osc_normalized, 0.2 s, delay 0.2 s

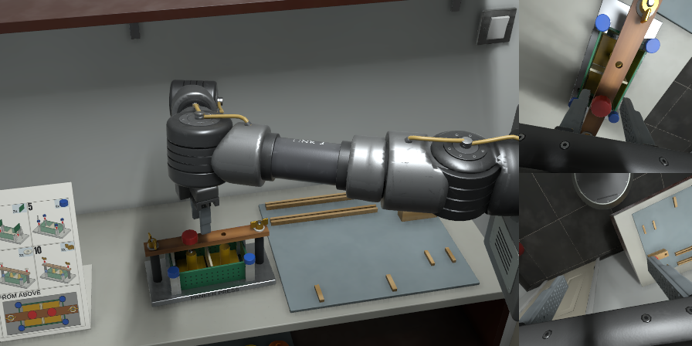R 381 -62 451, 0 0 -100, 0 100 0, 110. L 368 670 158, 0 0 -100, -92 -40 0, 43. Base. Camera -712 527 1066, 81 2 -59, 1 -100 -1

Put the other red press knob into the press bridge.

[0.000, 0.000, 0.000, 0.000, 0.000, 0.000, -1.00, 0.120, -0.315, 0.008, -0.001, 0.000, 0.386, 0.23, 0.000, 0.000, 0.000]
